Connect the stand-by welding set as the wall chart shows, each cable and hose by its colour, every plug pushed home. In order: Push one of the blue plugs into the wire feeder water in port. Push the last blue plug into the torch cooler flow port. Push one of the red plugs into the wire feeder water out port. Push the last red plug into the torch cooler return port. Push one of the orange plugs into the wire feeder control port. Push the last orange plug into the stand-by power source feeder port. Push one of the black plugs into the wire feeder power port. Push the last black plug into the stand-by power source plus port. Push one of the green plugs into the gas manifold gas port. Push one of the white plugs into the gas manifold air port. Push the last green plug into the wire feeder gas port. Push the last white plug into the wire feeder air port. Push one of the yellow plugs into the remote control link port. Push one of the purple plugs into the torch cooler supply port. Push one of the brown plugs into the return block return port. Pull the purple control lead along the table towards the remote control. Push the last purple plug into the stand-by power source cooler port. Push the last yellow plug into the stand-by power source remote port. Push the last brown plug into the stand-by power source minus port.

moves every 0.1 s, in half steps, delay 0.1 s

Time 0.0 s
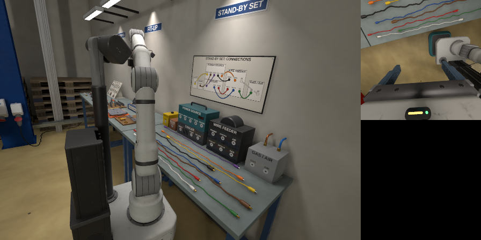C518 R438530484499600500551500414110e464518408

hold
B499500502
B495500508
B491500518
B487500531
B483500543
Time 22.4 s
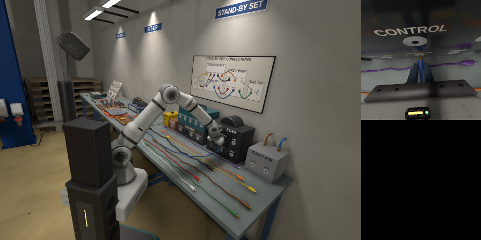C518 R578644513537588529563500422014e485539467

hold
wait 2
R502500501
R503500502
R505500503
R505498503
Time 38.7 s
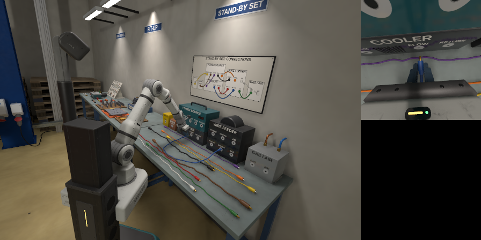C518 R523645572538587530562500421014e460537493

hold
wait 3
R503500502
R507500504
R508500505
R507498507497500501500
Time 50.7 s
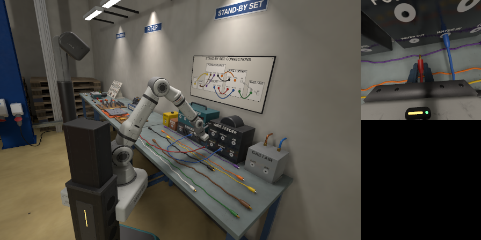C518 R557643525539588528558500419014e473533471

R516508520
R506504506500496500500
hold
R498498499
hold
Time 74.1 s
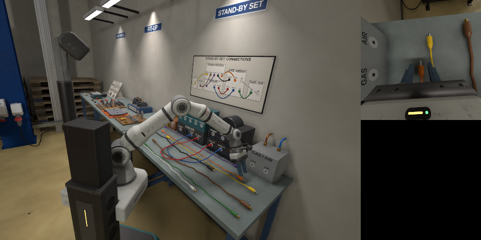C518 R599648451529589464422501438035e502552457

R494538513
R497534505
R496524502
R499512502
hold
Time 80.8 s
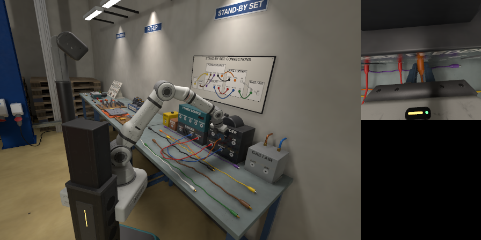C518 R580621515536589529563500422017e479535465

hold
hold
hold
hold
R502500501500500500500
hold
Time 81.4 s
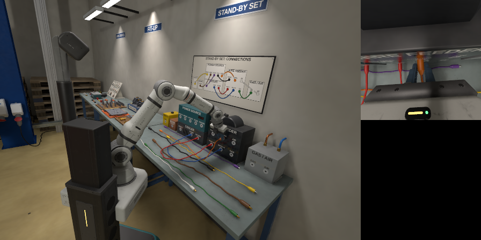C518 R580621515536588530563501422017e479534465

hold
hold
R500500500
hold
hold
hold
R500500500500500500514
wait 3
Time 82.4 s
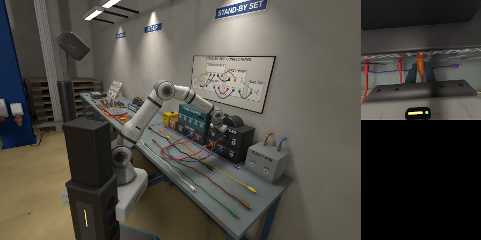C518 R580621515536588530563500422030e479534465

hold
R499492497501500498500
R494478494501500496503
R481464492501498496500
R466456497501494498500
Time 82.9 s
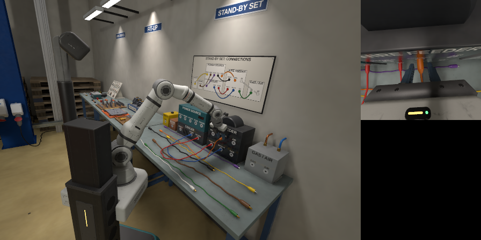C518 R578617514538587530563499423034e476532463

R448462514500486500500
R429476539500480500500
R416492559499476502500
R413502567499472502500
R416508569500470500500
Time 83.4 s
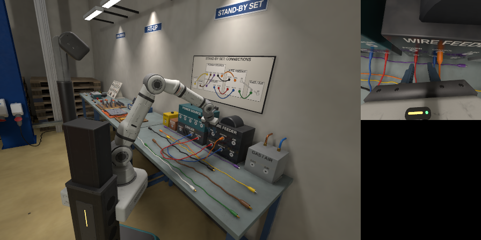C518 R559612525532587537577499436034e464526463

R416512569500470500500
R417514572500470500500
R418516573499468502500
R421518573499468502500
R421520573500466500500
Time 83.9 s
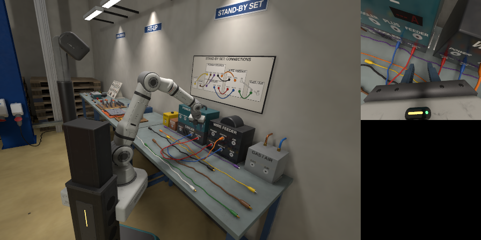C518 R537616544520588543592498460034e458525468

R420522574500466500500
R422524575500466500500
R425526575500466500500
R425526575501466503500
R425526575499466502500
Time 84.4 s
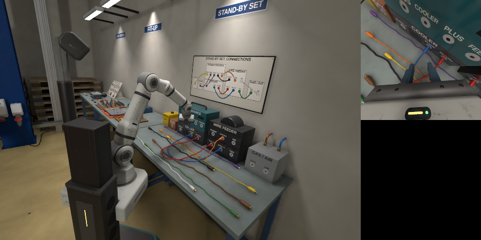C518 R516623565506588547600498491034e457527477

R425528575500466500500
R425528575500466500500
R427528574502466501500
R426530576500468500500
R425530575500468500500
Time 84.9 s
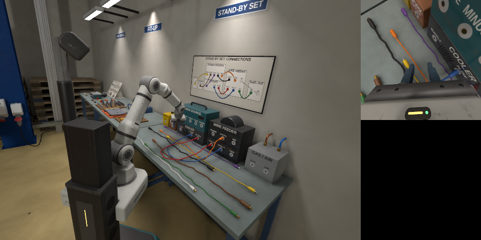C518 R496631585491588546597498523034e457533490

R425528575500468500500
R427528574500470500500
R427530574500472500500
R425530575502472501500
R430530571502474501500
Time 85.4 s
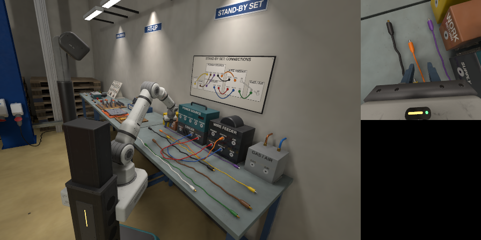C518 R475639606479589541587498549034e454544506

R437528564500478500500
R450522551500484500500
R464516536502488501500
R481510521
R493504507500498500500
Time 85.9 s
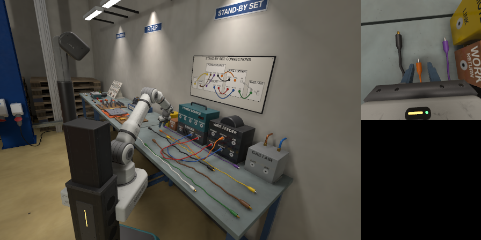C518 R463645618473589538579498561034e451553516

R497498501
hold
hold
R499506497501500503500
R500516493502498504500
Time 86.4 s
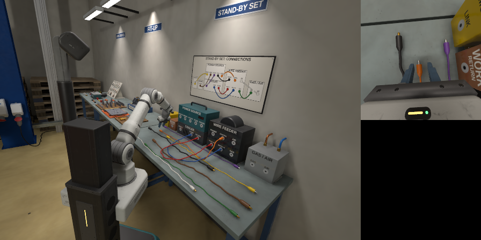C518 R463645618473588538579498561034e451553516

R499526490502498504500
R497530491501498506500
R498534492
R502534494
R503526495
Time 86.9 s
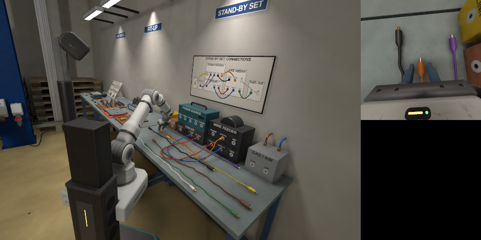C518 R463653616469587538578500562034e453555518

R502518497
R501510498
hold
R500502500500500500465
hold
hold
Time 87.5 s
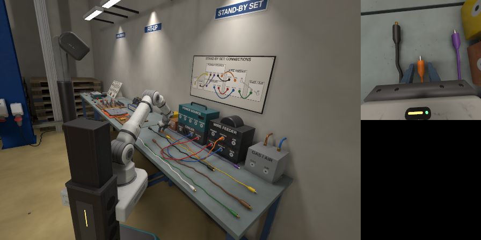C518 R463656615469587538578500562033e454556518

hold
hold
hold
hold
R500490500
R500474500
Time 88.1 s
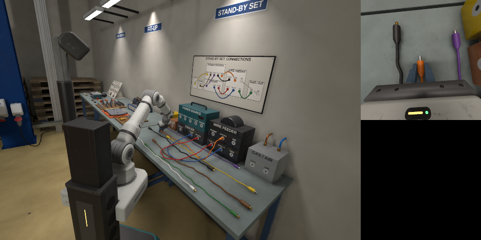C518 R463656615469587538578500562017e454556518

R507448490500508500500
R517426478500522500500
R531418460500530500500
R543424445500536500500
R551436437500538500500
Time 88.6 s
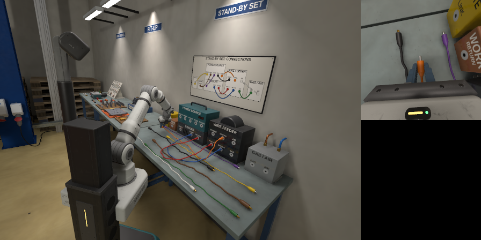C518 R468639609476587543588500548017e451542506

R553444434498538499500
R552452436498538499500
R553458437500538500500
R553464437500538500500
R554466435498538499500
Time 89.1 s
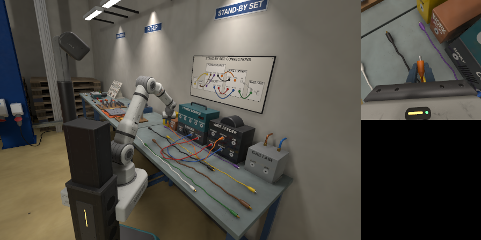C518 R482626592493587549599500514017e449530488

R556470436498538499500
R558474437498538499500
R559478439500538500500
R559480439500538500500
R563480441498538499500
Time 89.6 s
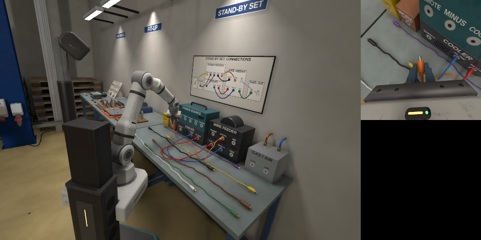C518 R498618575510587548598501478017e447524476

R566482440497538501500
R569484442497538501500
R572486442498538499500
R578488443498540499500
R586492446500540500500
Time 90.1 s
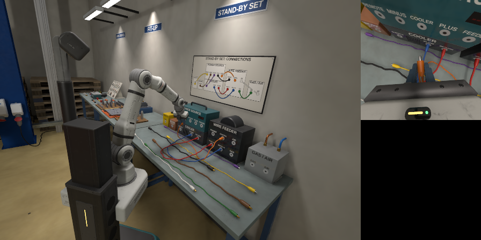C518 R516614559526587541584501445017e448523470

R587498454500536500500
R583506468498530499500
R568510485498524499500
R550512500499518497500
R529508503501510498500
